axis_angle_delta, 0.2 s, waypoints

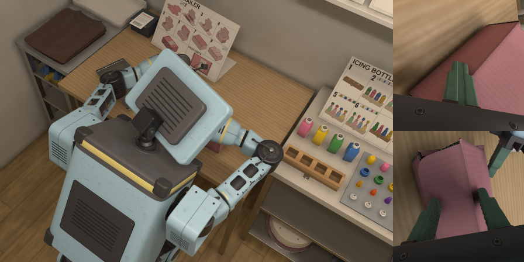R 494 46 147, 55 30 -78, 82 1 58, 52. L 639 76 73, -8 -70 -71, -57 -55 61, 0. Base. Camera -382 -461 1445, 51 28 -81, 56 -82 7

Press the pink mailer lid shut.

right position: 1.3 -0.1 -0.9; rotation: 0.13 -0.81 -0.58 0.1; gripper: 5.1
left position: -0.1 0.0 0.0; rotation: -0.33 0.62 -0.71 0.3
base: 0.0 0.0 0.0
